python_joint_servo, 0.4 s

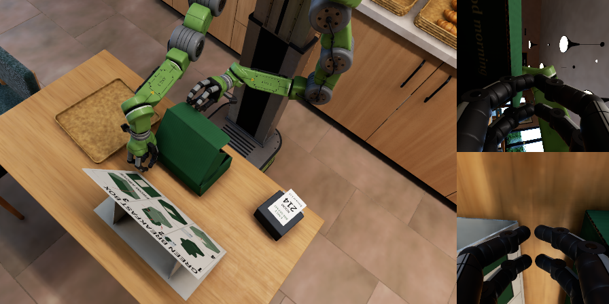R joints -16 27 22 47 153 102 -17, 639 -17 45, 17 14 -98, -99 -1 -17, 4, tips 18 -10 146, 18 10 147, -18 10 147, -18 -9 147. L joints -64 -29 14 102 51 79 77, 418 7 214, 97 1 25, -25 0 97, 0, tips 18 7 146, 18 -6 145, -18 -5 145, -18 9 146. Torso joints 737. Base. Camera 911 427 1084, -43 -22 -88, -64 76 12
right.servo_j([-0.275, 0.478, 0.387, 0.819, 2.674, 1.786, -0.301])
right.gripper.move(0.004)
right.move_thumb(0.018, -0.010, 0.146)
right.move_index(0.018, 0.010, 0.147)
right.move_middle(-0.018, 0.010, 0.147)
right.move_ring(-0.018, -0.009, 0.147)
left.servo_j([-1.123, -0.500, 0.243, 1.777, 0.887, 1.372, 1.351])
left.gripper.move(0.000)
left.move_thumb(0.018, 0.007, 0.146)
left.move_index(0.018, -0.006, 0.145)
left.move_middle(-0.018, -0.005, 0.145)
left.move_ring(-0.018, 0.009, 0.146)
torso.move(0.737)
base.move(0.000, 0.000, 0.000)

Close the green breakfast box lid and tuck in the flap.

right.servo_j([-0.277, 0.469, 0.391, 0.826, 2.672, 1.787, -0.299])
right.gripper.move(0.003)
right.move_index(0.018, 0.010, 0.146)
right.move_middle(-0.018, 0.013, 0.148)
left.servo_j([-1.065, -0.442, 0.200, 1.677, 0.855, 1.335, 1.469])
left.move_thumb(0.018, 0.004, 0.145)
left.move_index(0.018, -0.007, 0.145)
left.move_middle(-0.018, -0.003, 0.144)
left.move_ring(-0.018, 0.004, 0.144)
